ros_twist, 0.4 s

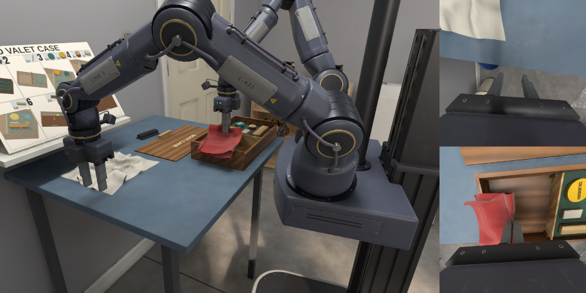R 380 -131 114, 0 1 -100, -16 -99 -1, 3. L 595 294 83, 0 0 -100, -99 11 0, 40. Base. Camera 106 796 451, 28 -88 -39, -95 -31 1

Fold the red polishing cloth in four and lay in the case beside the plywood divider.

right_twist: {linear: {x: -0.018, y: -0.108, z: -0.099}, angular: {x: 0.00, y: 0.00, z: 0.00}}
right_gripper: {position: 0.004}
left_twist: {linear: {x: 0.000, y: 0.000, z: 0.000}, angular: {x: 0.00, y: 0.00, z: 0.00}}
left_gripper: {position: 0.040}
cmd_vel: {linear: {x: 0.000, y: 0.000}, angular: {z: 0.000}}
